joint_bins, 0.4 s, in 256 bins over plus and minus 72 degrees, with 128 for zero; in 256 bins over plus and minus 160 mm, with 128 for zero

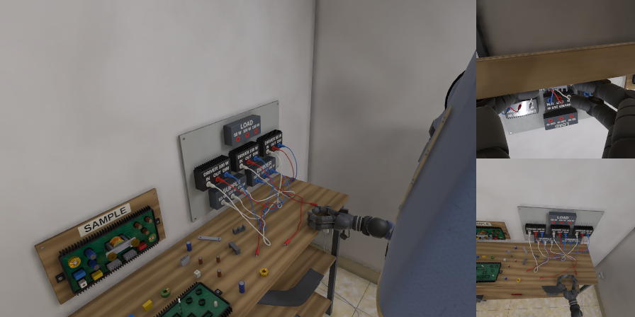R joints 21 67 -102 111 78 -6 -32, 546 -421 28, 99 15 -5, -13 98 16, 46, tips 0 -35 159, 15 34 160, -15 33 160. Torso joints 831. Base. Camera 113 538 750, 60 -70 -40, -77 -63 -6

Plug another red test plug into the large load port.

124 131 132 132 126 129 126 78 128 128 128 128 128 128 128 128 128 126 128 128 128
